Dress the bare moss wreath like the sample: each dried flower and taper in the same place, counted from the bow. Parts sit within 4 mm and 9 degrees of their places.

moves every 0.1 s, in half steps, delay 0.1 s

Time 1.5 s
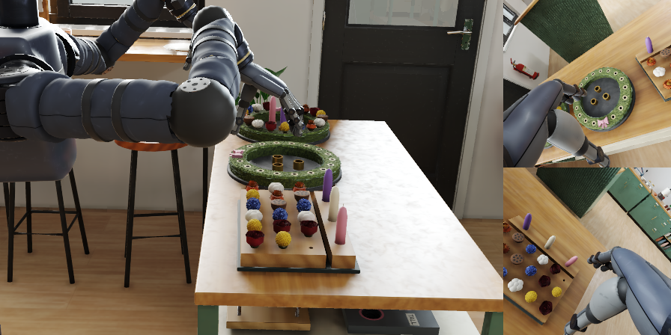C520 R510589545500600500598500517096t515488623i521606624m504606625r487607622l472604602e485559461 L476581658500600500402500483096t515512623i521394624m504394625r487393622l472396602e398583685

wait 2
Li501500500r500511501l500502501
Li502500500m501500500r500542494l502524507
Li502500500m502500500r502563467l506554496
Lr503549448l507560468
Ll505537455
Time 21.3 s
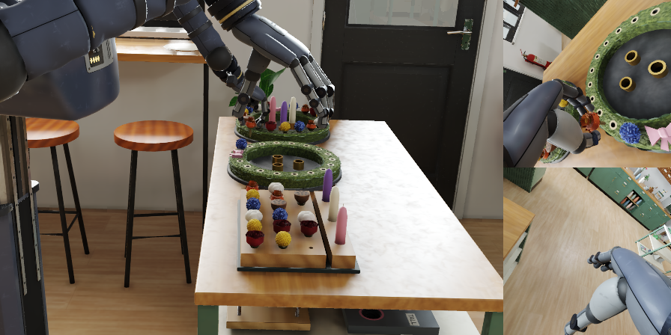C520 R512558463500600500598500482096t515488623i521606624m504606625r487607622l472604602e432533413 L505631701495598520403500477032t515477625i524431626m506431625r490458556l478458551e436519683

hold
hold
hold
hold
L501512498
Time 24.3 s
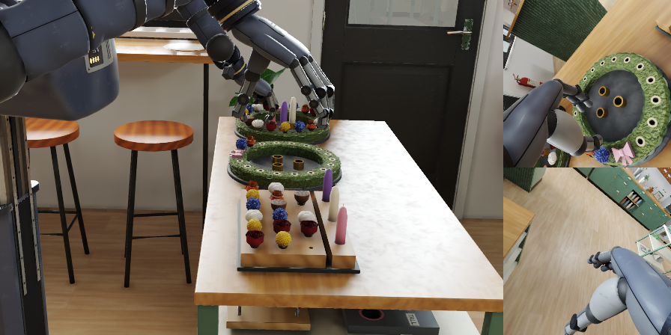C520 R512558462500600500598500482096t515488623i521606624m504606625r487607622l472604602e432533413 L508618669499598521400500495048t515485625i524422626m506422626r490459566l478461559e435512682

L514490364500530500500
L514492364500532500500
R500500500 L514494364498532499500
L515494365498532499500
L515494365500532500500
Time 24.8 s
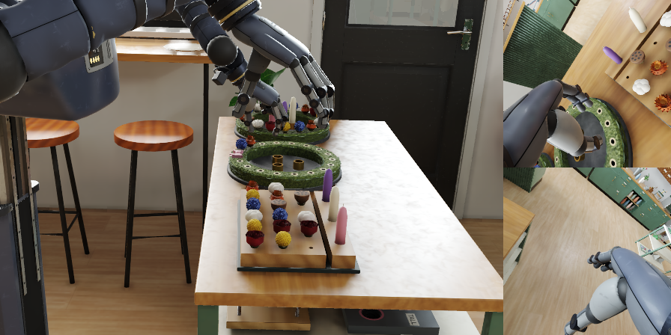C520 R512558462500600500598500482096t515488623i521606624m504606625r487607622l472604602e432533413 L512616632505598520403500524048t515485625i524422626m506422626r490460566l478461559e442525684

L514494364500534500500
L514496364500532500500
L514500364500530500500
L515504362500530500500
L514510364498530499500
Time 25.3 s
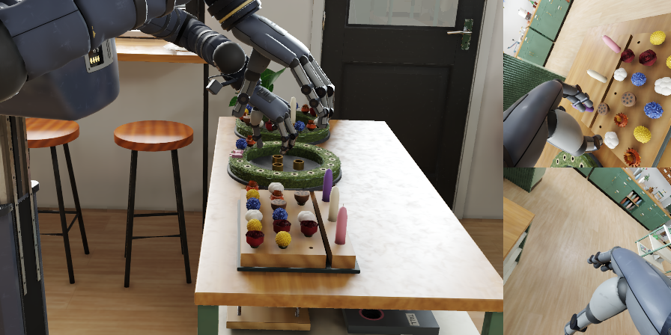C520 R512558463500600500598500482096t515488623i521606624m504606625r487607622l472604602e432533413 L517615596510598518414500551048t515485625i524422626m506422626r490460566l478461559e457561676

L513522366498526499500
L512538370500522500500
L511554388500518500500
L508566409498514499500
L504564442498508499500
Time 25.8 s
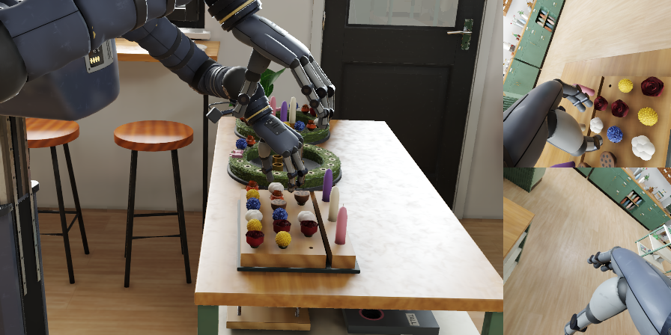C520 R512558462500600500598500482096t515488623i521606624m504606625r487607622l472604602e432533413 L521625562514598516427499568048t515485625i524422626m506422626r490459566l478461559e474586650

L500554472498504499500
L500532493
hold
hold
hold
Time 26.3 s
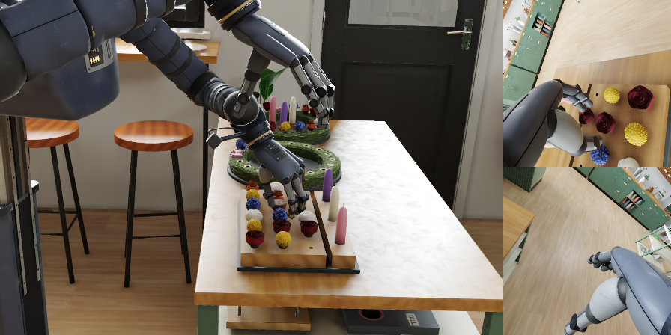C520 R512558463500600500598500482096t515488623i521606624m504606625r487607622l472604602e432533413 L521634556515598515429500570048t515485625i524422626m506422626r490459566l478461559e473592643

L500516500
L499534502e495504501
L497544501
L499542502t500495500i500506500m500505500
L500532500
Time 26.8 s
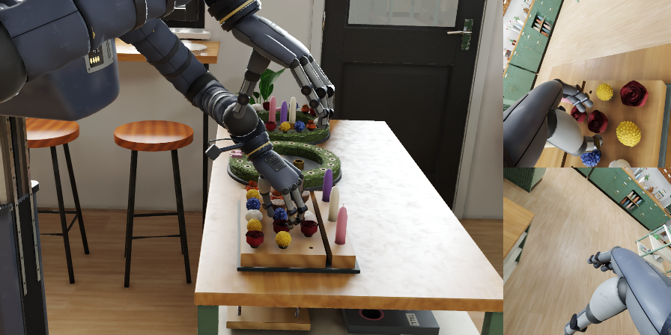C520 R512558462500600500598500482096t515488623i521606624m504606625r487607622l472604602e432533413 L521641556515598515429500570047t515484625i524422626m506422626r490459566l478461559e472593643

L500520500t500495500i500507500m500506500
Lt500495500i500507500m500506500
L500502500t500495500i500507500m500506500
Lt500494499i500508499m500506499
Lt500497499i500504499m500501499
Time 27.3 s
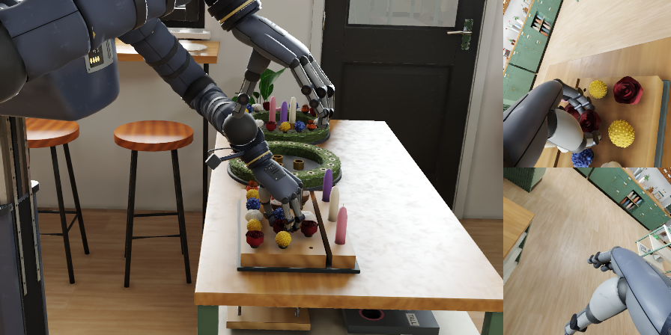C520 R512558462500600500598500482096t515488623i521606624m504606625r487607622l472604602e432533413 L521645556515598515429500570031t515478625i524432626m506432626r490459566l478461559e471595643

Lt500492498i499504499m500502499r500500499l501500499
Lt501488498i499505499m500503499r500500497l501499497
L500496500t501489498m500504499
L500482500i499506498r500500497l501500497
L500464500i499507498r500500497l500500498
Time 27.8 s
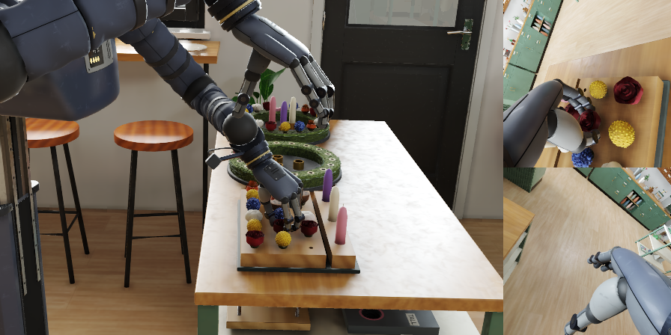C520 R512558462500600500598500482096t515488623i521606624m504606625r487607622l472604602e432533413 L521643556515598515429500570028t515476624i524433626m506432625r490460563l479460556e471594643

L500450504l500500498
L497438512r500500497l500500498
L499428537499498502500
L498422566499494502500r500499497l500499498
L496430597502492501500
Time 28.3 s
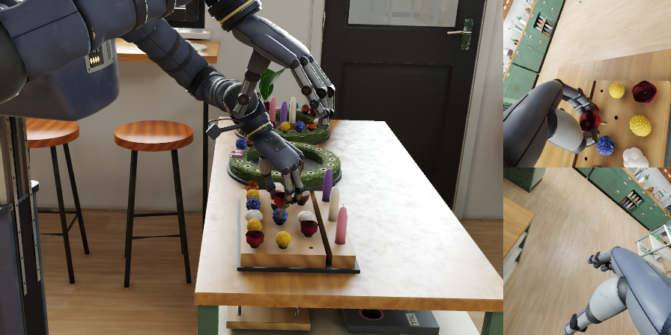C520 R512558462500600500598500482096t515488623i521606624m504606625r487607622l472604602e432533413 L521626564514598515427500568026t515475624i524434626m506433625r491459559l479460553e472587651

L495442618502490501500e464416600
L495458630500488500500r499499498l500499499e447400605
L495470634500486500500e433388600
L494482636500486500500e427376584
L495488637500484500500e426358570
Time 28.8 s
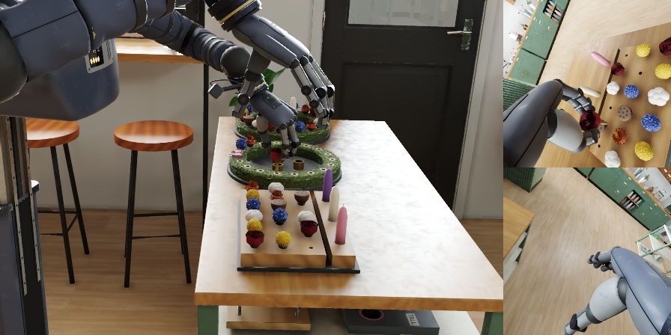C520 R512558463500600500598500482096t515488623i521606624m504606625r487607622l472604602e432533413 L519616595513598516421500561026t515474624i524435626m506433625r490458556l478459551e461566672

L495490637502482501500
L497492638502482501500
L496494640500482500500
L494494639500482500500
L494494639500482500500
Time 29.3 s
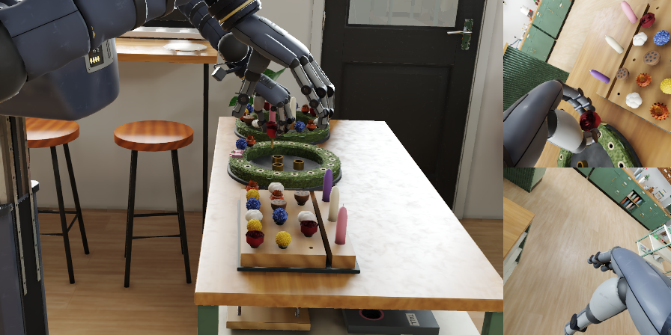C520 R512558462500600500598500482096t515488623i521606624m504606625r487607622l472604602e432533413 L517613632510598518412500547025t515474624i524435626m506434625r490458556l478458551e444528684

L495494637500482500500
L495496637502484501500
L495498637502484501500
L495504637500484500500
L495510637500484500500
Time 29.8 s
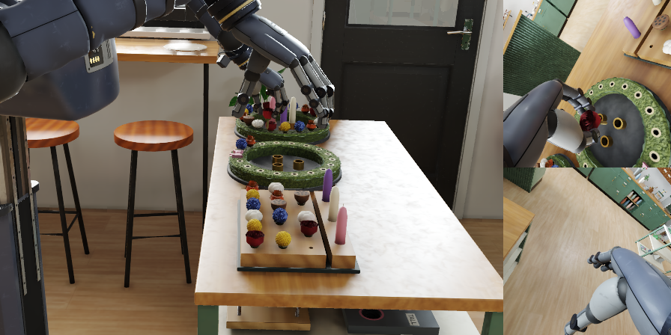C520 R512558462500600500598500482096t515488623i521606624m504606625r487607622l472604602e432533413 L516612669507598520406500533025t515474624i524435625m506434625r490458556l478458551e437508680

L495524634502486501500
L495536630502488501500
L496554612500490500500
L497566591501492498500
L497566559
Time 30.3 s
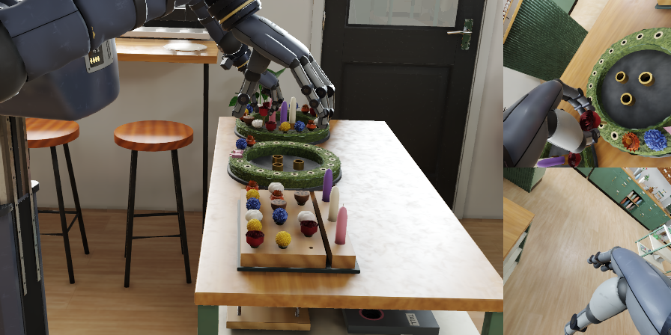C520 R512558462500600500598500482096t515488623i521606624m504606625r487607622l472604602e432533413 L514624705504598520402500521025t515474624i524435625m506434625r490458556l478459551e445515681

L499554530500498500500
L500530507
hold
L501498498
hold
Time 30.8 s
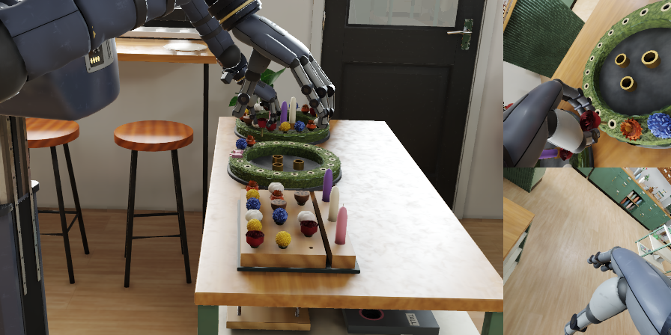C520 R512558462500600500598500482096t515488623i521606624m504606625r487607622l472604602e432533413 L514632709504598520402500520025t515474624i524435625m506434625r490458556l478459551e446522682

L500502500
L502514501
L500524500
L500528500
L500530500
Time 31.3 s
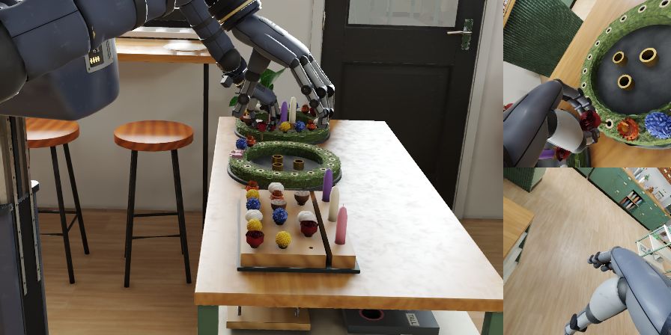C520 R512558463500600500598500482096t515488623i521606624m504606625r487607622l472604602e432533413 L514635709504598520402500520025t515474624i524435625m506434625r490458556l478459551e446525683

L500532500
L500534500t501495499i499504499r500499500
L500526500t500498500i500501500m500501500
L500518500t500501500i500499500m500499500r500501500
Lt500502500i500498500m500497500r500501500
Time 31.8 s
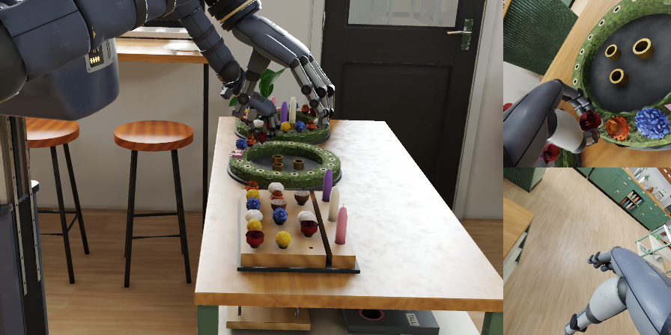C520 R512558463500600500598500482096t515488623i521606624m504606625r487607622l472604602e432533413 L514643709504598520402500520026t515475624i524434626m506434625r490457556l478458551e446533684

Lt500503500i500497500m500496500
Lt500504500i500496500m500495500
Lt500508500i500490500m500492500r500501504l500501501
Lt500506500l501502506
Lr500501507
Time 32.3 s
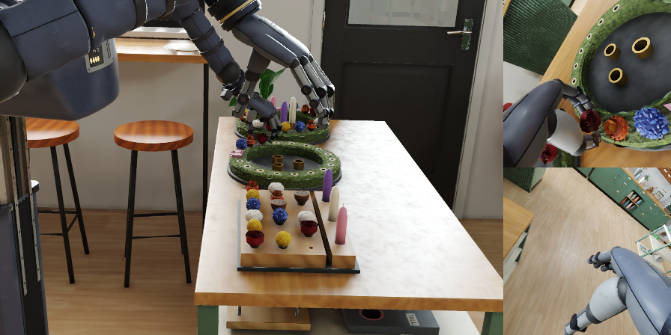C520 R512558462500600500598500482096t515488623i521606624m504606625r487607622l472604602e432533413 L514644709504598520402500520042t515482624i524426626m506425625r490459559l478459552e446534684

Ll500501502
L500496500m500499500r500500504l500500502
L500480500
L499460497r500500502
L498440485500502500500l500500502
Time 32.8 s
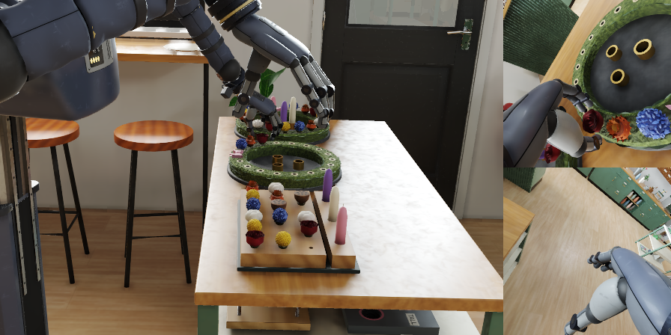C520 R512558463500600500598500482096t515488623i521606624m504606625r487607622l472604602e432533413 L514641709504598520402500520047t515484624i524422626m507422625r490460565l478461558e446532684

L497426466500504500500
L493424433500508500500
L492430404500512500500i500501500
L489444386500516500500t500495500i499503500m500502500r500500499l501500499
L488460376500518500500t500498500i500502500r500499500l501500500
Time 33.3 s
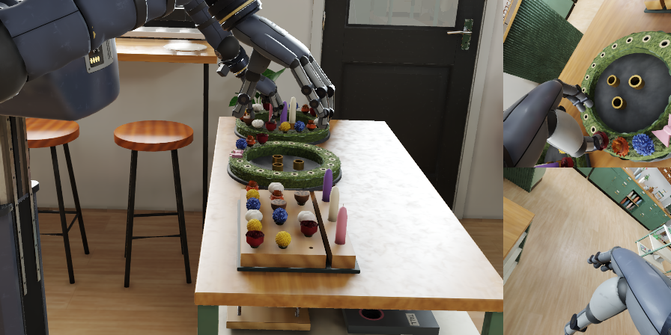C520 R512558462500600500598500482096t515488623i521606624m504606625r487607622l472604602e432533413 L513622692506598520404500527046t515484624i524423626m507422625r490460566l478461559e441514681

L489474370499520502500t500496500i500503500m500502500r500500499
L490482368497522501500t500501500i500500499r500500501
L490488368498524499500t500501500
L489492366500524500500i500499500
L488494367499524502500
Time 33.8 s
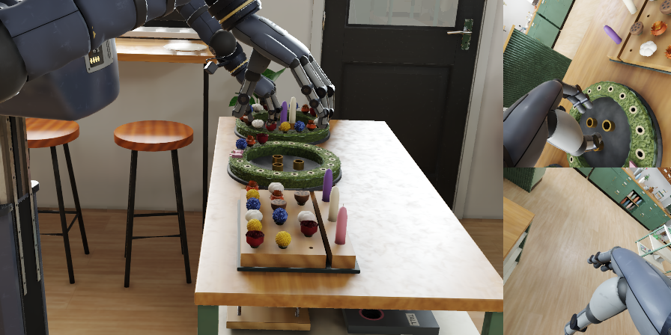C520 R512558463500600500598500482096t515488623i521606624m504606625r487607622l472604602e432533413 L510616657510598519411500546042t515482624i524425625m506425625r490460567l479461559e431513682

L490498368499524502500r500500499
L490504368500524500500
L490510368498522499500
L491520371498520499500
L490534376500518500500
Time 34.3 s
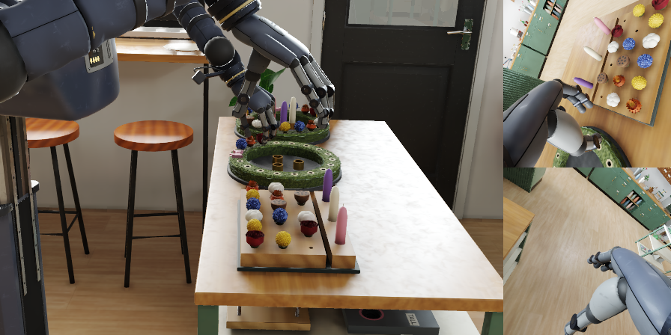C520 R512558462500600500598500482096t515488623i521606624m504606625r487607622l472604602e432533413 L508617621513598516423500564043t515482624i524424625m506425625r490460566l479461559e439527684

L492550393500514500500
L495562415500510500500
L496562449
L495550474497502501500
L496528491
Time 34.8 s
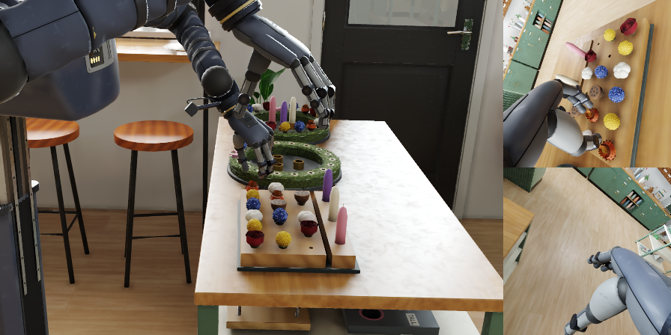C520 R512558462500600500598500482096t515488623i521606624m504606625r487607622l472604602e432533413 L506631599515598515429499571043t515482624i524424625m506425625r490460566l479461559e455553679

hold
hold
hold
hold
L500518500
L499536502
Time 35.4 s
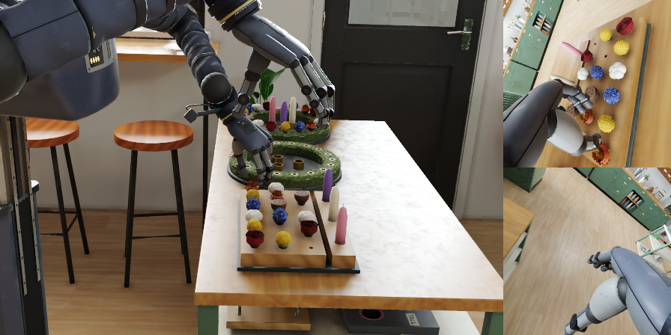C520 R512558462500600500598500482096t515488623i521606624m504606625r487607622l472604602e432533413 L506635598515598514430500571043t515482624i524424625m506425625r490460566l479461559e455556678

L499544502
L500542500t500496500i500504500m500504500
L500534500t500495500i500505500
L500520500t500495500i500505500m500505500
L500510500t500496500i500505500m500504500
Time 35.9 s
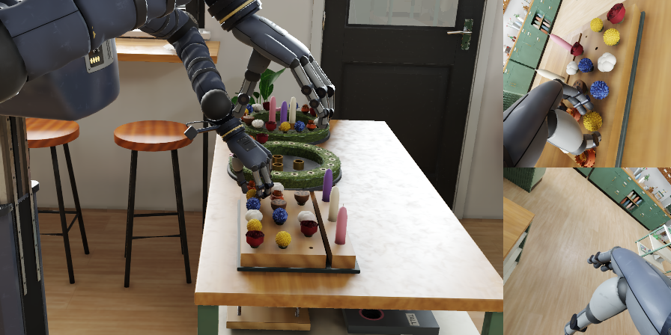C520 R512558462500600500598500482096t515488623i521606624m504606625r487607622l472604602e432533413 L506644598514598514430500571035t515478624i524428625m506428625r490460566l479461559e456561677

Lt500496500i500505500m500504500
Lt500496500i500505500m500504500
Lt500495500i500505500m500504500
Lt500501500i500500499m500505500
Lt500495499i499502499m500501499
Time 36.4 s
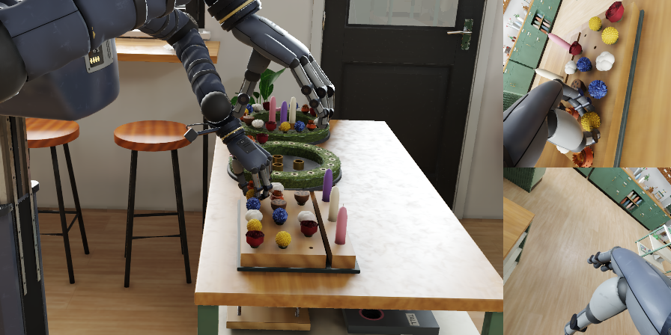C520 R512558462500600500598500482096t515488623i521606624m504606625r487607622l472604602e432533413 L506645598515598514430500571027t515475625i524434626m506433625r490460566l479461559e456562676

L500496500t501490498i499504499m500502499r500500497l500500498
L500484500t501491498i500503500m500500499
L500468500t500493498i500504499m500502499r500500497l500500497
L499454502t500494499r500500497
L500442507500498500500r500500497l500500498
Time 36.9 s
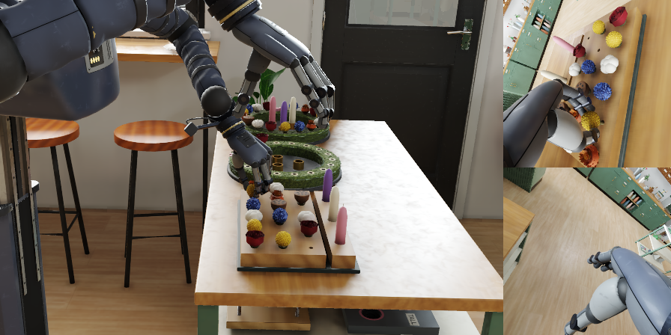C520 R512558462500600500598500482096t515488623i521606624m504606625r487607622l472604602e432533413 L506640598515598514430500571026t515474624i524434625m507433625r490460563l479461557e456560677

L504432528500492500500t501494499l500499498
L509428552500482500500
L515432581500470500500r500499498l500499498
L519440602502460501500t501493498
L523454614502450501500i499504499
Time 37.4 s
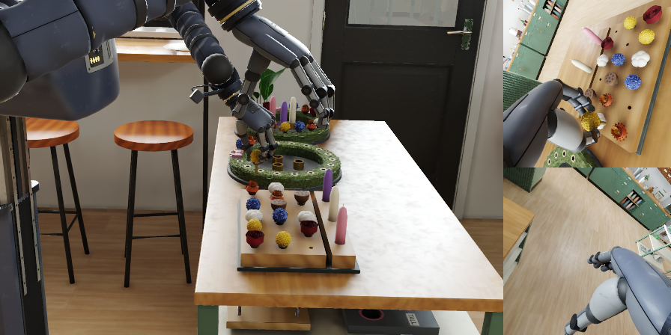C520 R512558462500600500598500482096t515488623i521606624m504606625r487607622l472604602e432533413 L508622612512598517419500558026t515474625i524434625m507433625r490459559l478459554e449544682

L524468617500444500500r499499499l500500499
L522480616500440500500i499505499m500503499e462456505
L521486613500440500500t501493499r500499499l500499499e471472501
L522490608501440498500t501492499r500499499
L521494606502440501500r500499499
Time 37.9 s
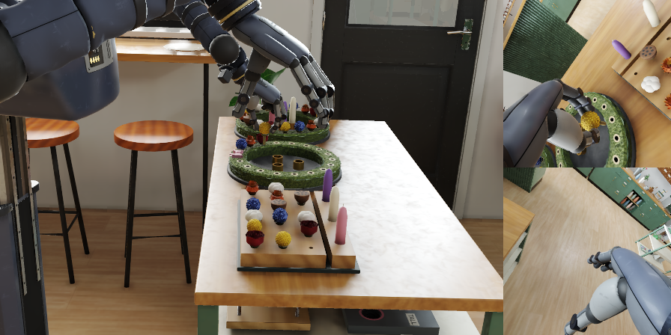C520 R512558462500600500598500482096t515488623i521606624m504606625r487607622l472604602e432533413 L514615643502598520400500508026t515474624i524434625m507433625r490458558l478459552e439527684

L520496603502440501500r500499499l501500499
L519496605502440501500r500499499
L521496606501440498500
L522500608501442498500
L521506613502442501500
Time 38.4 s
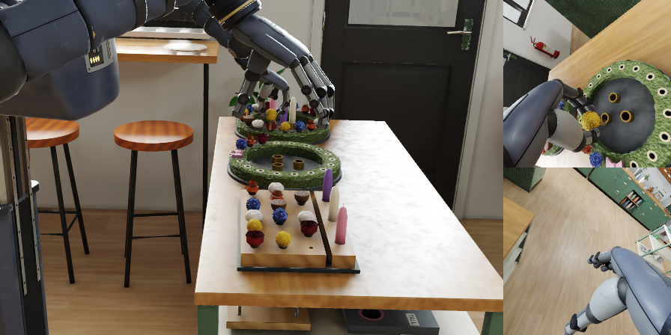C520 R512558462500600500598500482096t515488623i521606624m504606625r487607622l472604602e432533413 L518614672491598518412500453026t515474625i524434625m507433625r490457557l479458551e438526684

L523510618502442501500
L524522619500444500500
L521538617500448500500
L519554602502460501500
L515564581503472499500
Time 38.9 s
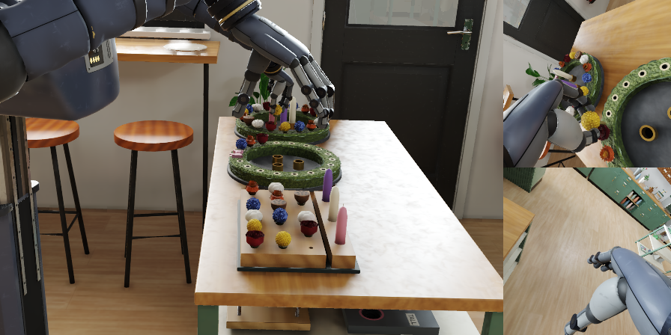C520 R512558463500600500598500482096t515488623i521606624m504606625r487607622l472604602e432533413 L524622705482598510448499414026t515474625i524434625m507433625r490457556l479458551e447538683

L510560550503484499500
L505548524503492499500
L500528507
hold
hold
